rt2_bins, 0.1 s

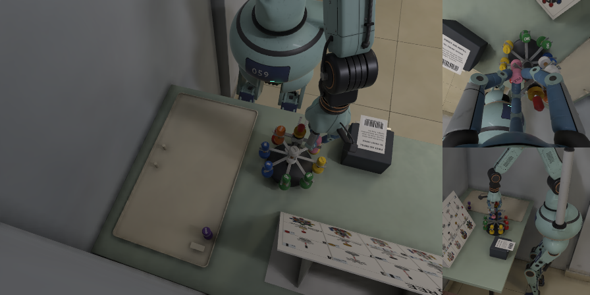R 357 193 982, -1 0 -100, 14 -99 0, 17, tips 0 -16 146, 16 9 146, -13 8 146. Base. Camera 770 129 1677, -41 -20 -89, -32 95 -7

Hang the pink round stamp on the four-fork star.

0 128 128 128 128 128 128 251 128 128 128 128 128 128 128 128 128 128 128 128
